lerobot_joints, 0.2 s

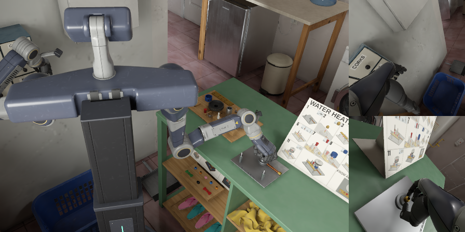R joints 58 17 25 89 -35 -79 48, 92 -642 29, 0 1 -100, -67 -75 0, 9, tips 18 30 106, 18 64 107, 6 43 73, -10 41 62, -22 40 56. L joints 72 83 -55 125 76 -98 45, 402 259 339, 0 0 -100, -100 0 0, 96, tips 15 12 123, 21 -106 124, 4 -106 125, -13 -107 122, -28 -102 104. Torso joints 657. Base. Camera -824 -51 1102, 76 -15 -64, -17 -98 2
{"right_j1.pos": 57.7, "right_j2.pos": 16.9, "right_j3.pos": 24.8, "right_j4.pos": 88.6, "right_j5.pos": -34.5, "right_j6.pos": -79.1, "right_j7.pos": 47.5, "right_grip.pos": 9, "right_thumb_x.pos": 17.9, "right_thumb_y.pos": 30.0, "right_thumb_z.pos": 105.8, "right_index_x.pos": 17.9, "right_index_y.pos": 64.3, "right_index_z.pos": 107.5, "right_middle_x.pos": 6.0, "right_middle_y.pos": 43.3, "right_middle_z.pos": 72.7, "right_ring_x.pos": -9.6, "right_ring_y.pos": 40.6, "right_ring_z.pos": 62.5, "right_little_x.pos": -21.8, "right_little_y.pos": 39.8, "right_little_z.pos": 56.4, "left_j1.pos": 71.7, "left_j2.pos": 83.2, "left_j3.pos": -55.0, "left_j4.pos": 124.8, "left_j5.pos": 75.6, "left_j6.pos": -98.1, "left_j7.pos": 44.7, "left_grip.pos": 100, "left_thumb_x.pos": 15.1, "left_thumb_y.pos": 12.1, "left_thumb_z.pos": 123.1, "left_index_x.pos": 21.1, "left_index_y.pos": -105.7, "left_index_z.pos": 124.2, "left_middle_x.pos": 4.0, "left_middle_y.pos": -106.2, "left_middle_z.pos": 125.3, "left_ring_x.pos": -12.5, "left_ring_y.pos": -106.9, "left_ring_z.pos": 121.5, "left_little_x.pos": -27.7, "left_little_y.pos": -101.5, "left_little_z.pos": 103.8, "t1.pos": 657.1, "forward.pos": 0.0, "left.pos": 0.0, "turn_left.pos": 0.0}

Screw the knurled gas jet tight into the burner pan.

{"right_j1.pos": 62.8, "right_j2.pos": 12.1, "right_j3.pos": 25.7, "right_j4.pos": 94.0, "right_j5.pos": -16.5, "right_j6.pos": -69.8, "right_j7.pos": 18.3, "right_grip.pos": 9, "right_thumb_x.pos": 17.8, "right_thumb_y.pos": 29.3, "right_thumb_z.pos": 106.3, "right_index_x.pos": 17.4, "right_index_y.pos": 63.5, "right_index_z.pos": 107.2, "right_middle_x.pos": 6.6, "right_middle_y.pos": 43.5, "right_middle_z.pos": 73.4, "right_ring_x.pos": -9.6, "right_ring_y.pos": 40.6, "right_ring_z.pos": 64.5, "right_little_x.pos": -21.8, "right_little_y.pos": 39.8, "right_little_z.pos": 58.4, "left_j1.pos": 71.6, "left_j2.pos": 83.2, "left_j3.pos": -55.0, "left_j4.pos": 124.8, "left_j5.pos": 75.6, "left_j6.pos": -98.1, "left_j7.pos": 44.8, "left_grip.pos": 100, "left_thumb_x.pos": 15.1, "left_thumb_y.pos": 12.0, "left_thumb_z.pos": 123.1, "left_index_x.pos": 21.1, "left_index_y.pos": -105.7, "left_index_z.pos": 124.2, "left_middle_x.pos": 4.0, "left_middle_y.pos": -106.2, "left_middle_z.pos": 125.3, "left_ring_x.pos": -12.5, "left_ring_y.pos": -106.9, "left_ring_z.pos": 121.5, "left_little_x.pos": -28.1, "left_little_y.pos": -104.4, "left_little_z.pos": 102.2, "t1.pos": 657.1, "forward.pos": -0.1, "left.pos": 0.0, "turn_left.pos": 0.0}
